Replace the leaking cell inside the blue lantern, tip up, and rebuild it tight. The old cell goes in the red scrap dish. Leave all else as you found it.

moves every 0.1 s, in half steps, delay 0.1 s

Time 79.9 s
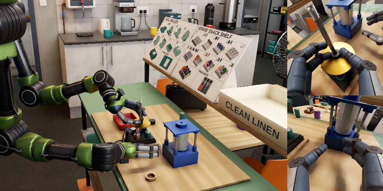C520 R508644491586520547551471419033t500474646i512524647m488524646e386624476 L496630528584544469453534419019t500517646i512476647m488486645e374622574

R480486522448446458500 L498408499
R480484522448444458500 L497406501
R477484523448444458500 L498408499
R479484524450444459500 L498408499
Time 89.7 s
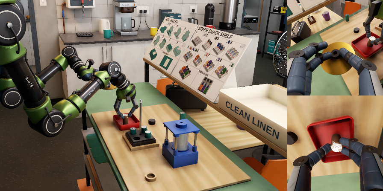C520 R480645568498600507403500474017t500484645i512517646m488518646e411619497 L456619604590544500484533407019t500517646i512476647m488487645e347624572

hold
Rt500509497i500491497m500490497
Rt500503499i500497499m500497499
Rt500499500i500501500m500501500
Rt500498500i500502500m500502500
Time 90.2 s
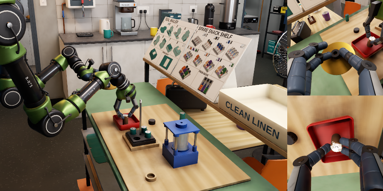C520 R480645567498600507403500474019t500483645i512518647m488519646e411619497 L456619604590544500484533407019t500517646i512476647m488487645e347624572

Rt500497500i500503500m500503500
Rt500496500i500504500m500504500
R498500499t500488500i500511500m500511500
Ri500509500m500508500
hold
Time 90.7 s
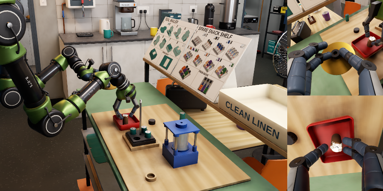C520 R480646568498600507403500474035t500474645i512526647m488527647e411619497 L456619604590544500484533407019t500517646i512476647m488487645e347624572

Rm500502500
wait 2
R499498497
R499492497
R499484497
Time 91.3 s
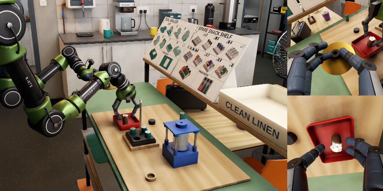C520 R480646568498600507403500474043t500469645i512530647m488530647e411619497 L456619604590544500484533407019t500517646i512476647m488487645e347624572

R498472499
R503462499500502500500
R517448501502508501500
R538440503504520500500
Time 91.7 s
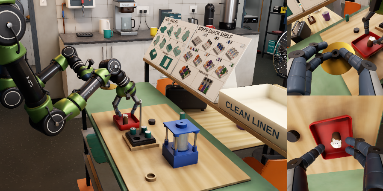C520 R480641568498600508403500475043t500469645i512530647m488530647e412619498 L456619604590544500484533407019t500517646i512476647m488487645e347624572

R577450507509540500500
R613466512514560497500
R638480514518572499500
R649488514519578497500
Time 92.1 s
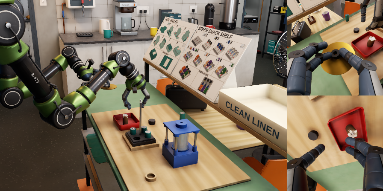C520 R494633569501599513400501500043t500469645i512530647m488530647e420615504 L456619604590544500484533407019t500517646i512476647m488487645e347624572

R653490514519580497500
R653492514519580495500
R653492514519580495500
R649494514520578494500
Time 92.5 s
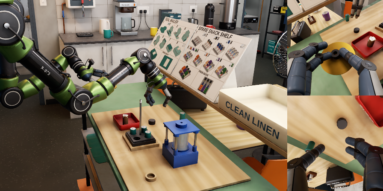C520 R521632573510597522411499545043t500469645i512530647m488530647e435604513 L456619604590544500484533407019t500517646i512476647m488487645e347624572

R632500511518572495500
R611508506516562494500
R571518502511542496500
R538522499
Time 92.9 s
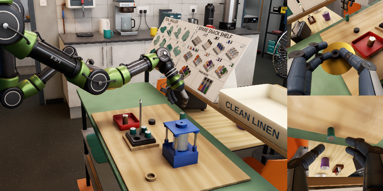C520 R543633575522594525436495576043t500469645i512530647m488530647e450587521 L456619604590544500484533407019t500517646i512476647m488487645e346624572

R512518498503508497500
hold
hold
hold
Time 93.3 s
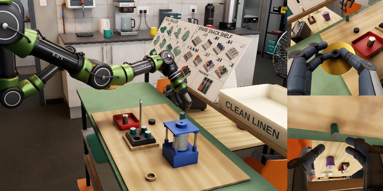C520 R546636575524594525441494580043t500469645i512530647m488530647e454582522 L455619604590544500484533407019t500517646i512476647m488487645e346624572

hold
R498508499t500501500i500499500m500499500
R499518502t500506499i500495499m500495499
R500530504499500502500t500501500i500498500m500499500
R502540505t500506499i500494499m500495499
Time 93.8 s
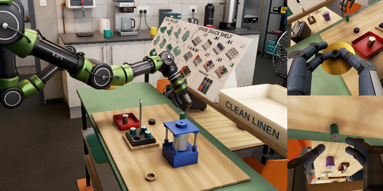C520 R546637576524594525441494580041t500471645i512528647m488528646e454582522 L456619604590544500484533407019t500517646i512476647m488487645e346624572

R500540504t500500501i500499501m500499501
R499538502t500504500i500497500m500496500
R498530499t500499501i500501501m500500501
R499522497i500501500
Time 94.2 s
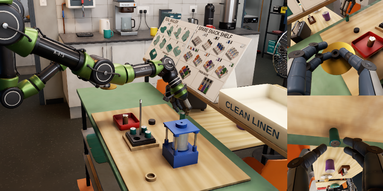C520 R547644577524594525441494580034t500474645i512525647m488525646e455578524 L456619604590544500484533407019t500517646i512476647m488487645e346624572

R497514497
Rt500499500m500501500
hold
hold
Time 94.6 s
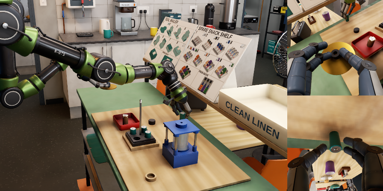C520 R547648577524594525441494580035t500473645i512526647m488526647e456577524 L456619604590544500484533407019t500517646i512476647m488487645e346624572

hold
hold
hold
R497496497
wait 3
R497498497t500508500i500491500m500491500
Rt500512500i500488500m500487500
Rt500509500i500492500m500492500
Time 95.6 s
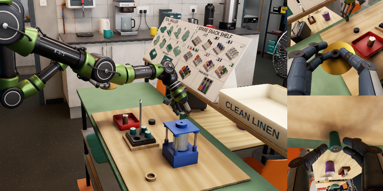C520 R547647577524594525441494580028t500477645i512522647m488522647e456577524 L456619604590544500484533407019t500517646i512476647m488487645e346624572

Rt500505499i500496499m500496499
Rt500509496i500493497m500494497
Rt500514493i500489495m500489495
Rt500513494
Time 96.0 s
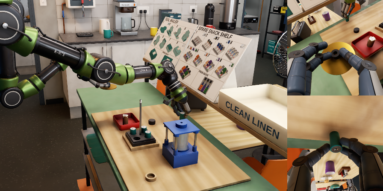C520 R547648577524594525441494580018t500482645i512518647m488517646e456577524 L456619604590544500484533407019t500517646i512476647m488487645e346624572

R497496497t500513495i500487496m500489496
hold
hold
R497490497
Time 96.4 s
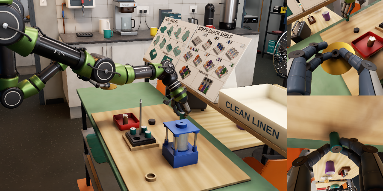C520 R547647577524594525441494580017t500483644i512517647m488516646e456577524 L456619604590544500484533407019t500517646i512476647m488487645e346624572

R497478497
R492460488500498500500
R480444472500494500500
R466434442499488502500
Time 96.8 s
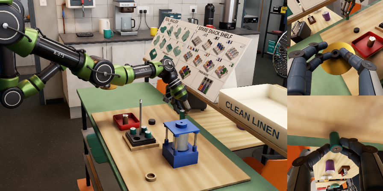C520 R546643576524594525440494580017t500483644i512517647m488516646e455579523 L456619604590544500484533407019t500517646i512476647m488487645e346624572

R452436410499484502500
R446438383501480503500
R441440365503480503500
R439438358503480503500
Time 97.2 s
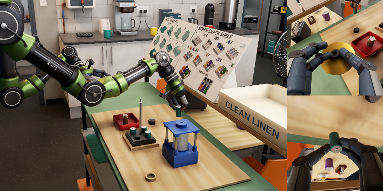C520 R539633561520594527433493574017t500483644i512517647m488516646e447596513 L456619604590544500484533407019t500517646i512476647m488487645e346624572

R437436357503478503500
R433438358502478501500
R428440360501476498500
R417448364502474496500
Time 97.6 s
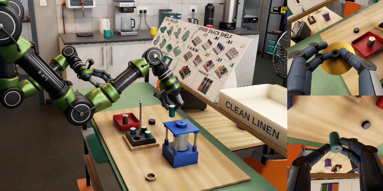C520 R529622537516594531425491565017t500483644i512517647m488516646e439608499 L456619604590544500484533407019t500517646i512476647m488487645e347624572

R406460370500472496500
R391480385498472495500
R377512416497470497500
R372542453496472498500
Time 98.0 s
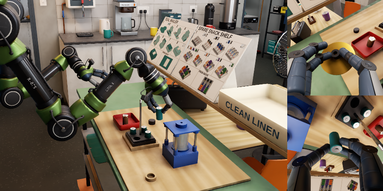C520 R513617516514593534415494552017t500483644i512517647m488516646e428616486 L456619604590544500484533407019t500517646i512476647m488487645e347624572

R381568494497478501500
R407578523498484504500
R445576537
R480564537
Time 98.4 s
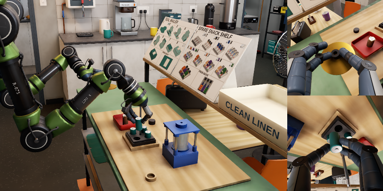C520 R494628515509594534409494541017t500483644i512517647m488516646e407623479 L455619604590544500484533407019t500517646i512476647m488487645e347624572

R497550527
R502536516
R499520506
Ri500487495m500490497
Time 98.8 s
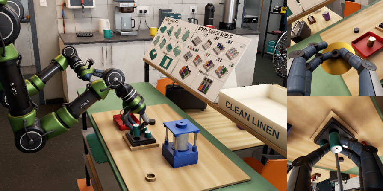C520 R493636519508594534409493540017t500483644i512517647m488516646e402624478 L456619604590544500484533407019t500517646i512476647m488487645e347624572

hold
hold
hold
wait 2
R499498502
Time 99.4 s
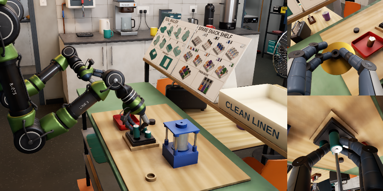C520 R493637519508594534409493540017t500483644i512517647m488516646e402624478 L456619604590544500484533407019t500517646i512476647m488487645e347624572

hold
hold
R500500500
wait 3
R498498499499500502500
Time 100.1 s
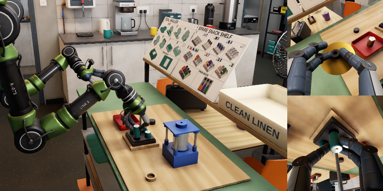C520 R493637520508594534409493540017t500483644i512517647m488516646e402624478 L456619604590544500484533407019t500517646i512476647m488487645e347624572

R501500498499500506500
R501502498499500508500
R501508498
R499510497
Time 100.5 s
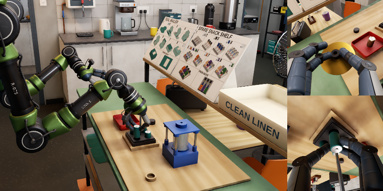C520 R494637520505594534409491540017t500483644i512517647m488516646e404624479 L456619604590544500484533407019t500517646i512476647m488487645e347624572

R498512499
R498512499
R498514499
R498514499
